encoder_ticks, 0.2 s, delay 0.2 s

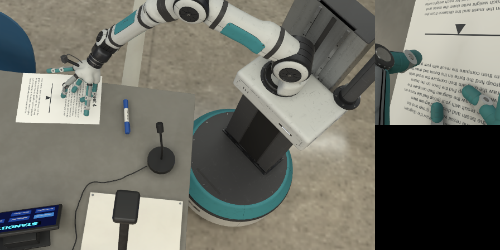R joints 57 65 81 -99 -37 -126, 565 -497 36, 70 1 -71, -71 -1 -70, 69, tips 0 -43 147, 113 -37 129, 25 33 146, -25 33 146, -113 -37 129. Torso joints 684. Camera 902 262 1444, -38 -25 -89, -75 65 13
2693,2784,2965,916,1629,609,69,0,-43,147,113,-37,129,25,33,146,-25,33,146,-113,-37,129,684

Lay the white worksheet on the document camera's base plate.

2734,2813,2907,834,1580,637,80,0,-43,147,113,-37,129,28,44,148,-25,43,147,-113,-37,129,683
